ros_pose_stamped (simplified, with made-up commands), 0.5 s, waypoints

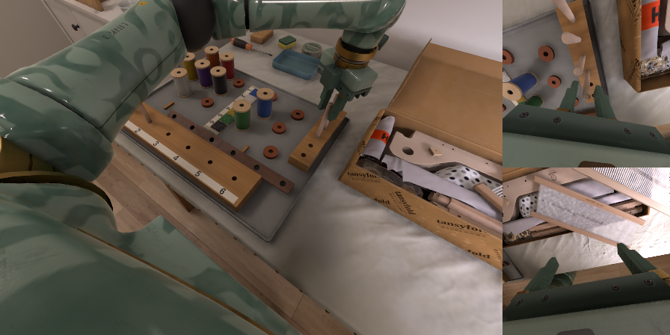R 537 -430 323, 0 0 -100, 0 -100 0, 110. L 607 116 135, 0 2 -100, -49 -87 -2, 30. Base. Head 36 57. Camera 195 41 462, 44 32 -84, 59 -80 0
right_pose: {position: {x: 0.5374, y: -0.4304, z: 0.3229}, orientation: {x: 1.000, y: 0.000, z: 0.000, w: 0.000}}
right_gripper: {position: 0.1100}
left_pose: {position: {x: 0.6074, y: 0.1159, z: 0.1346}, orientation: {x: -0.967, y: 0.254, z: 0.005, w: 0.012}}
left_gripper: {position: 0.0301}
base: {forward: 0.0000, left: 0.0000, turn_left: 0.000}
head: {pan: 0.635, tilt: 0.998}

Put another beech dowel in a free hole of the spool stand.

right_pose: {position: {x: 0.5372, y: -0.4302, z: 0.3232}, orientation: {x: 1.000, y: 0.000, z: 0.000, w: 0.000}}
left_pose: {position: {x: 0.6080, y: 0.1159, z: 0.1248}, orientation: {x: -0.967, y: 0.254, z: 0.004, w: 0.012}}
